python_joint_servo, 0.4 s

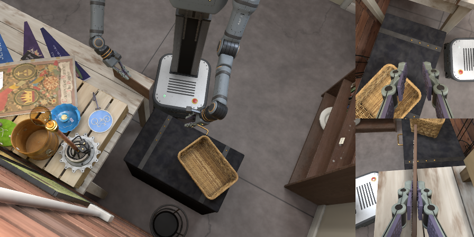R joints -35 53 96 111 -46 82, 339 -301 883, 34 67 -66, 90 -44 2, 6. L joints 28 -6 71 22 -96 -84, 560 59 949, 0 -47 -88, -100 0 0, 26. Torso joints 861. Camera 1056 -10 2359, -34 1 -94, -15 99 6
right.servo_j([-0.614, 0.926, 1.676, 1.934, -0.805, 1.423])
right.gripper.move(0.006)
left.servo_j([0.481, -0.113, 1.234, 0.390, -1.680, -1.468])
left.gripper.move(0.026)
torso.move(0.861)

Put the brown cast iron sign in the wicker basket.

right.servo_j([-0.612, 0.956, 1.676, 1.981, -0.819, 1.432])
right.gripper.move(0.001)
left.servo_j([0.479, -0.111, 1.235, 0.392, -1.679, -1.470])
